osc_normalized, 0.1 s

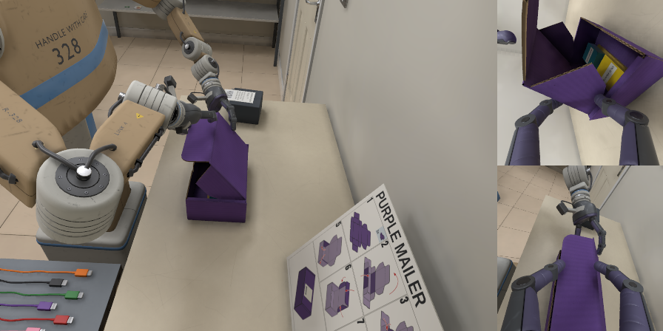R 336 20 211, 23 75 -62, 94 0 35, 45, tips 0 -31 146, 0 30 147. L 404 111 121, 39 -83 -40, -37 26 -89, 46, tips 0 30 146, 0 -33 147. Base. Camera 460 -692 702, 1 75 -66, 100 4 6

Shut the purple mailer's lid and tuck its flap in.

[0.000, 0.000, 0.000, 0.000, 0.000, 0.000, 0.54, 0.000, 0.000, 0.000, 0.000, 0.000, 0.000, -0.006, -0.002, -0.023, 0.000, 0.000, 0.000, 0.55, 0.000, -0.025, -0.006, 0.000, 0.028, -0.006, 0.000, 0.000, 0.000]
